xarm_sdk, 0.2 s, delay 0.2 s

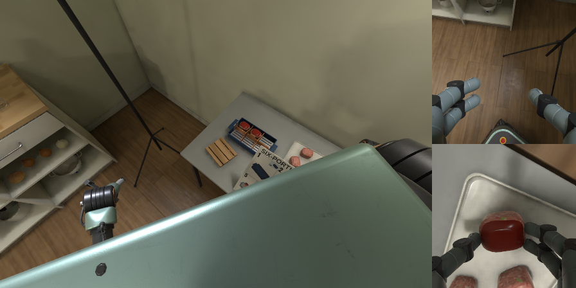R 166 -686 48, -1 0 -100, -85 52 1, 51, tips 0 -36 146, 12 32 146, -12 31 147. L 400 327 169, 41 29 -87, 58 -82 0, 59, tips 0 39 145, 12 -37 147, -12 -38 147. Base. Camera 111 -24 877, 43 -16 -89, -35 -94 0
right.set_servo_cartesian([165.6, -686.3, 48.1, 179.5, -0.2, -121.4])
right.set_gripper_position(342)
right.move_thumb(0.0, -36.3, 145.5)
right.move_index(11.5, 32.1, 146.5)
right.move_middle(-11.5, 31.0, 146.7)
left.set_servo_cartesian([399.6, 326.5, 169.1, -179.8, -29.9, 35.1])
left.set_gripper_position(401)
left.move_thumb(0.0, 39.0, 145.4)
left.move_index(11.5, -37.4, 146.9)
left.move_middle(-11.5, -37.7, 146.5)
base.move(0.0, 0.0, 0.0)

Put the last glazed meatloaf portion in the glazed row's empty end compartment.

right.set_servo_cartesian([184.4, -671.9, 86.8, 179.3, 0.1, -129.6])
right.set_gripper_position(242)
right.move_thumb(0.0, -33.0, 144.7)
right.move_index(11.5, 28.5, 146.0)
right.move_middle(-11.5, 29.3, 145.9)
left.set_servo_cartesian([399.3, 326.6, 169.3, -179.9, -29.9, 35.1])
left.move_thumb(0.0, 39.5, 145.5)
left.move_index(11.5, -37.1, 146.4)
left.move_middle(-11.5, -37.4, 146.3)
base.move(0.1, 0.0, 0.0)
